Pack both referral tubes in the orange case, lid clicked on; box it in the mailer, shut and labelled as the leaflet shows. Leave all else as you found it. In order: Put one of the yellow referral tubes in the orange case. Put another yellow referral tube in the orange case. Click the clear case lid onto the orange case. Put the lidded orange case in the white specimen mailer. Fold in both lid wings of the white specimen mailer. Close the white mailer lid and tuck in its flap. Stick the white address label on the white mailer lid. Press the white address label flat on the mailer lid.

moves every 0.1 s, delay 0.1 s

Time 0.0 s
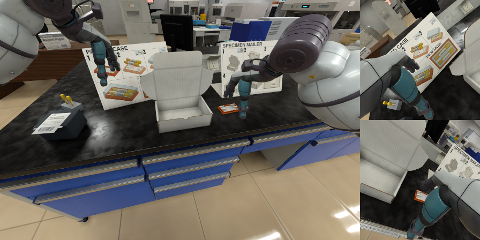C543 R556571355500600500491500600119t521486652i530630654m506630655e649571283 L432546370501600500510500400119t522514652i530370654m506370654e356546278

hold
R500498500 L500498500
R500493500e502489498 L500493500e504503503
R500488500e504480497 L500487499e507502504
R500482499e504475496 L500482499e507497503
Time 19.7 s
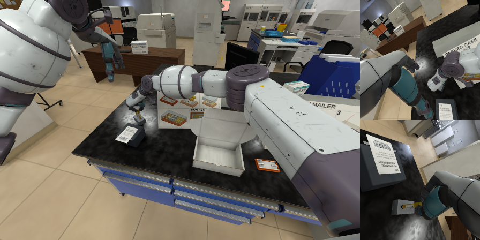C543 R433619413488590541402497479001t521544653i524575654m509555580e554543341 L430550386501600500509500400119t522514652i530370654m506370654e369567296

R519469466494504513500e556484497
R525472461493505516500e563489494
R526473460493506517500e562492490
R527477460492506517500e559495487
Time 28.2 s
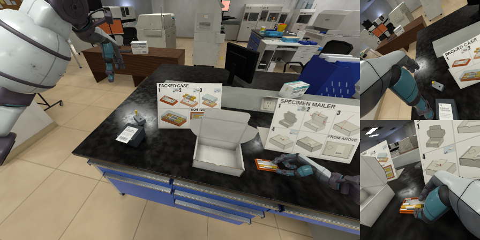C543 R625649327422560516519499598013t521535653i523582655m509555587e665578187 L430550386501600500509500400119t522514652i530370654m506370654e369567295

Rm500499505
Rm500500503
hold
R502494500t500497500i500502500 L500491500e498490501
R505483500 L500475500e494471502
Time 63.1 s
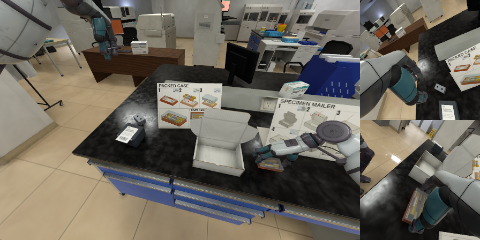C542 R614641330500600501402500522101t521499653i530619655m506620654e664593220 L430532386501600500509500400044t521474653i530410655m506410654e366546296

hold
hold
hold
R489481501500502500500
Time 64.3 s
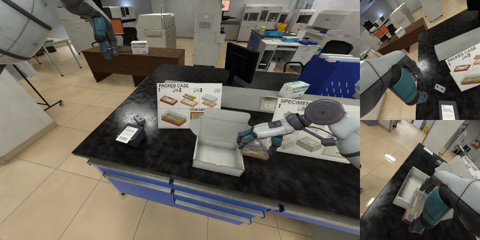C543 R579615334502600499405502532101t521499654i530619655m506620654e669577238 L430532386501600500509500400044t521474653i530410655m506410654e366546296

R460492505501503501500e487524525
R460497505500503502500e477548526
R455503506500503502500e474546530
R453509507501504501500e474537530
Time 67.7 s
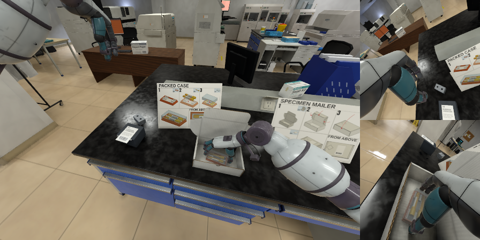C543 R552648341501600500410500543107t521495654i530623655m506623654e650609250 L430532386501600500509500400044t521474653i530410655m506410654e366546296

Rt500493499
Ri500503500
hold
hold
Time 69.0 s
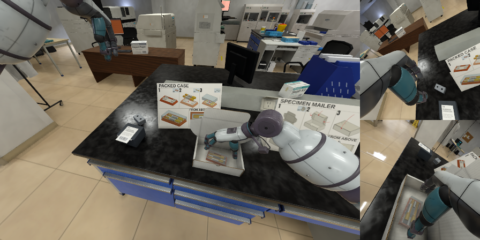C543 R552625338501600501410500543118t521488652i530626655m506628654e653602254 L430533386501600500509500400044t521474653i530410655m506410654e366546296

R500459498
R500474500
hold
hold
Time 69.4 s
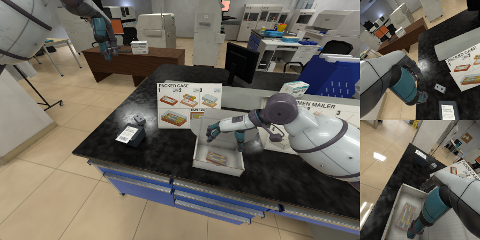C543 R552614337501600500410500543118t521488652i530626655m506628654e654598258 L430533386501600500510500400044t521474653i530410655m506410654e366546296

hold
B499500499
R500500500 B492500492
B478501479
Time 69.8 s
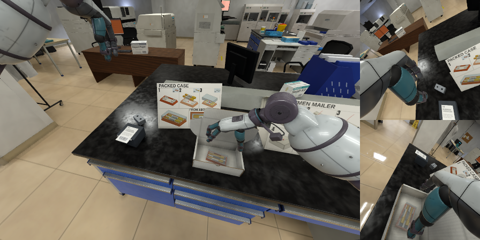C543 R552614337500600500410500543118t521488652i530626655m506628654e654598257 L430533386501600500510500400044t521474653i530410655m506410654e366546295

B463502464
B450502453
B443503446
B442503445
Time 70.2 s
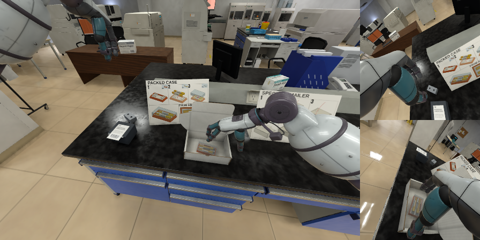C543 R552614337500600500410501543118t521488652i530626655m506628654e655598251 L430533386501600499509499400044t521474653i530410655m506410654e368546295

B447503449
B456502457
B469502469
B484501484
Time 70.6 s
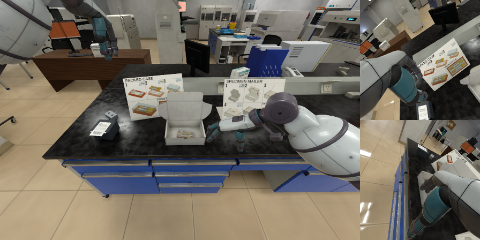C542 R551613338500600501410500543118t521488652i530626655m506628654e654598257 L430532386501600500510500400044t521474653i530410655m506410654e366546297

hold
hold
hold
hold
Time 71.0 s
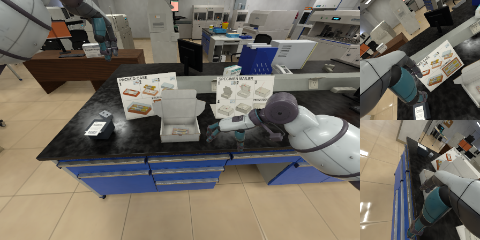C543 R552614337500600500410500543118t521488652i530626655m506628654e654598258 L430533386501600500510500400044t521474653i530410655m506410654e366546295

hold
hold
hold
hold
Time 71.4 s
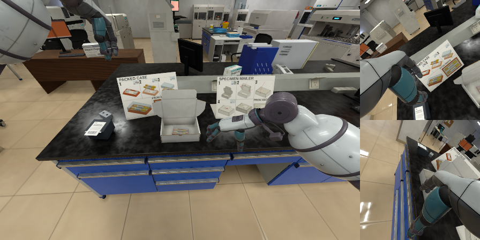C542 R551614338500600500410500543118t521488652i530626655m506628654e654598259 L430532386501600500509500400044t521474653i530410655m506410654e365546296

hold
R500499502t500502500m500499500 L501501501500501500500
R498495510501497500500t500506501i500498500m500496500 L506504501499507501500
R497492520503495499500t500509501i500495500m500492500 L511509503497514503500
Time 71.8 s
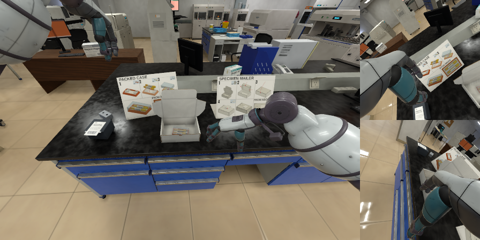C543 R551613338500600500409500543116t521490653i530626655m506627654e653598260 L431533386501600500508500400044t521474653i530410655m506410654e366546296

R496491527503494499500t500511500i500493499m500490500 L513514506497518504500
R495491528503494499500t500511500i500496498m500490500 L513515507497518503500
R495490527504494499500t500510500m500490500 L513515505498518503500
R496489526504494499500t500510500i500496499m500490500 L513515503498518502500
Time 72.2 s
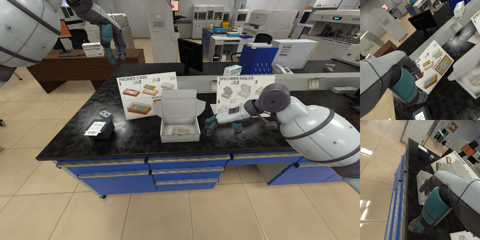C543 R549609351501600505406500533089t521505653i530615655m506614654e647600271 L437539388494600496479495402044t521474653i530410655m506410654e369549298

R496489525503494499500t500511500i500493500m500489500 L513516503499518502500
R495490526503495500500t500510500i500491500m500489500 L513516504499518502500
R496491526504495499500t500510500i500490500m500489500 L513518505500518502500
R496491526504494499500t500509500i500490500m500489500 L513520505500518502500
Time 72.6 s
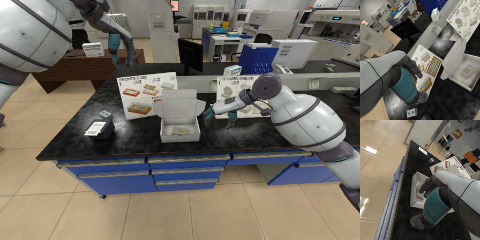C542 R548605361502600509403499526068t521516653i530607655m506601654e641600281 L441545390490599496456492410044t521474653i530410655m506410654e371553300

R496489526504494499500t500508500i500489500m500495500 L513520503501518501500
R496490526504494499500t500501500i500489500m500495500 L513521503501518501500
R496490526504494500500t500502500i500495500 L513523503501518501500
R496490526504495500500t500502500i500495500m500497500 L513523504502518501500e503511501
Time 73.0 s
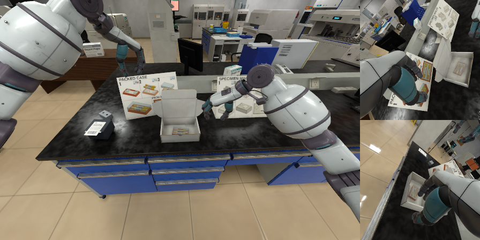C542 R546601373502599515401499517049t521523653i530593655m506592654e634599291 L447554392487599501434492426044t521474653i530410655m506410654e374558301

R496490526504495499500t500506499i500496499 L513524504502518500500
R495490526504494499500t500500499i500499500 L512524503503518500500
R496489526504494499500t500503500i500498500m500499500 L511525503503518500500
R496490526504495499500t500499500i500500501m499500500 L511527503503518500500
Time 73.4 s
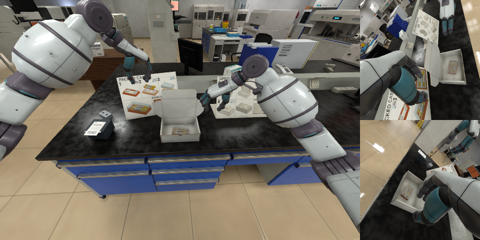C543 R544596384501598520400499508044t521526653i530590654m506590654e627596299 L453565394487599509416494446044t521474653i530410655m506410654e375564301

R496490526504495499500 L512528503504518499500
R496491526504494500500i500501500 L513529503505518499500
R496490526504494500500 L512530503505517499500
R496491524504495499500m501500500 L512530502505517499500
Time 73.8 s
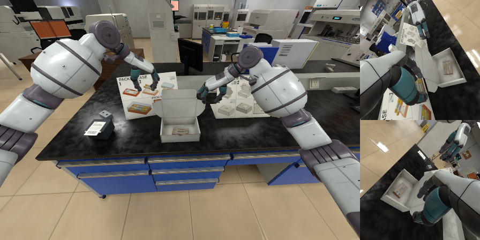C543 R542592396499597525400499499043t521526653i530590655m505590654e621592307 L458577396491598519404497471044t521474653i530410655m506410654e378572301

R497494515 L511531503505517499500
R499498504501499500500 L510530503505516498500
L507519501503510499500
hold
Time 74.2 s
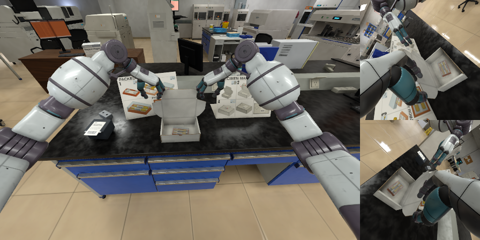C543 R541590401498596527400500495044t521526653i530590655m506590654e619591310 L463590397498596527400500494044t521474653i530410655m506410654e380579300

hold
L500500500500500500500
hold
hold
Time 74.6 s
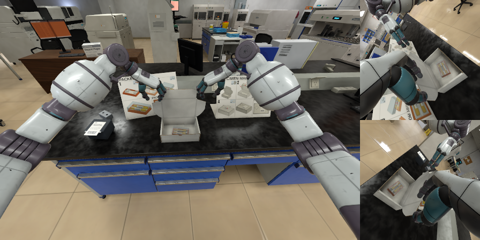C542 R541590401498596528400500495044t521526653i530590655m506590654e618591310 L463590397498596528400500495044t521474653i530410655m506410654e380579300

hold
R499503503500493500500 L499502502500507500500
R499506505500485500500 L498505505500514500500
R498508507500483500500 L498507507500517499500
